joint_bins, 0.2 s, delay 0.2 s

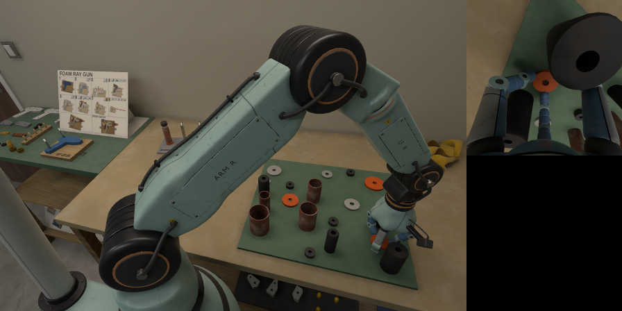R joints 56 44 95 8 38 -155, 284 -452 24, 0 0 -100, -4 100 0, 39, tips 0 -24 146, 24 14 146, -26 15 146. Torso joints 300. Base. Camera -204 -253 664, 73 29 -62, 30 -95 -9

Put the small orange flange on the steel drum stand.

129 121 129 127 134 129 42 128 128 128 128 128 128 128 128 128 128 128 128 128
